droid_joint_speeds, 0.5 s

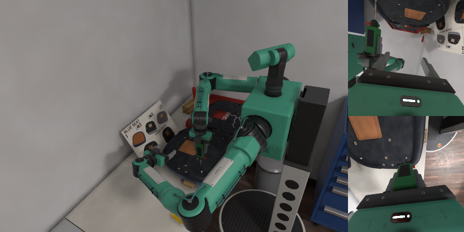R joints 93 -13 -91 100 92 -89 17, 336 211 1000, 2 -1 -100, -99 -10 -2, 42. L joints 51 83 -63 105 160 -67 -95, 477 330 1039, 0 -96 -26, 100 0 0, 90. Torso joints 640. Base. Camera -120 1047 1877, 49 -67 -56, -84 -53 -10

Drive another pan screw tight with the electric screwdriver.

[-0.04, 0.01, -0.05, 0.03, -0.05, 0.04, 0.02, 0.71, 0.00, 0.00, 0.00, 0.00, 0.00, 0.00, 0.00, 0.19, 0.000, 0.000, 0.000, 0.000]
